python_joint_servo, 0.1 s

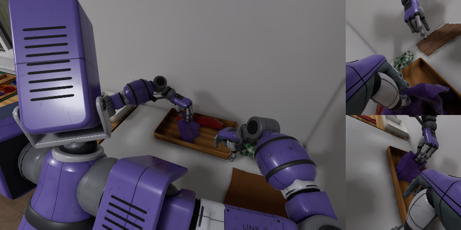R joints 77 81 -41 114 102 -63 -28, 455 -285 911, 0 0 -100, 58 82 0, 46, tips 15 5 124, 15 88 126, 6 43 74, -10 41 66. L joints 107 12 -67 51 113 -67 -65, 615 -72 893, -1 -30 -95, 3 95 -30, 0, tips 15 -36 125, 25 -50 125, 8 -51 125, -10 -43 56. Torso joints 344. Base. Camera -54 -313 1468, 71 34 -61, 41 -91 -3
right.servo_j([1.345, 1.414, -0.713, 1.990, 1.788, -1.098, -0.488])
right.gripper.move(0.046)
right.move_thumb(0.015, 0.005, 0.124)
right.move_index(0.015, 0.088, 0.126)
right.move_middle(0.006, 0.043, 0.074)
right.move_ring(-0.010, 0.041, 0.066)
left.servo_j([1.859, 0.204, -1.164, 0.888, 1.978, -1.165, -1.138])
left.gripper.move(0.000)
left.move_thumb(0.015, -0.036, 0.125)
left.move_index(0.025, -0.050, 0.125)
left.move_middle(0.008, -0.051, 0.125)
left.move_ring(-0.010, -0.043, 0.056)
torso.move(0.344)
base.move(0.000, 0.000, 0.000)

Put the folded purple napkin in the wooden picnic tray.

right.move_thumb(0.015, 0.006, 0.124)
right.move_middle(0.006, 0.043, 0.075)
left.servo_j([1.857, 0.206, -1.163, 0.889, 1.978, -1.165, -1.140])
left.move_thumb(0.017, -0.060, 0.116)
left.move_index(0.021, -0.039, 0.120)
left.move_middle(0.005, -0.040, 0.119)
